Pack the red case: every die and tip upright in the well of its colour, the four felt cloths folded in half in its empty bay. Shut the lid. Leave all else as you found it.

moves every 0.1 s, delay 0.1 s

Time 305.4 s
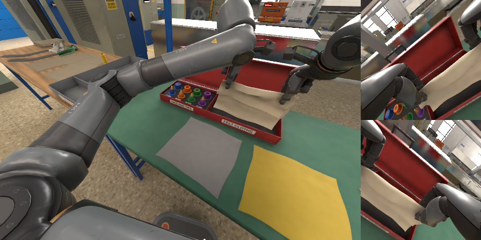C545 R590562336499600500552500585000t516537624i524552625m506553625r486543556e622526239 L551563359499600499448499415000t517465624i524449625m506450625r486457557e454549326 E514546

R512505519 L511505518
R511507518 L510506517
R510509517 L509510516
R507514512 L508514513
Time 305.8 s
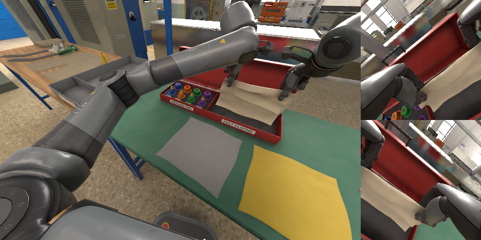C545 R594565343499600500553501585000t516537624i524552625m506553625r486543556e621527243 L555565365499600499448499415000t517465624i524449625m506450625r486457557e459549326 E514546

R504518507 L505517508
R499520500 L501520502
R496520494 L498521497
R494519489 L495520493
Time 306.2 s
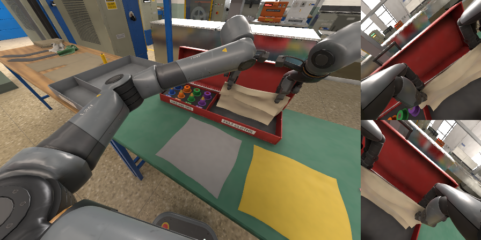C545 R595572345499600500553500585000t516537624i524552625m506553625r486543556e622530244 L556573368499600499448499415000t517465624i524449625m506450625r486457557e458554326 E514546

R492518487 L493518489e487509501
R491517486 L492516487
R491515486 L491515486
R491514485e501497492 L491513485
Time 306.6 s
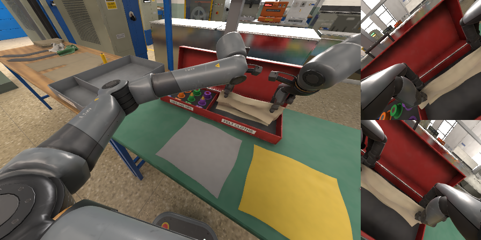C545 R592580340499600500553500585000t516537624i524552625m506553625r486543556e623530240 L553580364500600500448500415000t517465624i524449625m506450625r486457557e453557326 E514546

R490513484 L490512484
R489510483 L489510483
R489507481 L489508483
R488504481 L489505482
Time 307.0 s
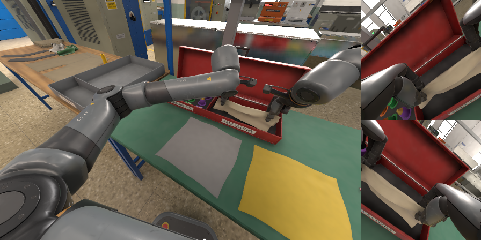C545 R587585332499600500553500585000t516537624i524552625m506553625r486543556e624530236 L548586356500600500448500415000t517465624i524449625m506450625r486457557e447561325 E514546

R488502480 L489503481
R487501480 L488502481
R487500480 L488501482
R488501481 L489502481
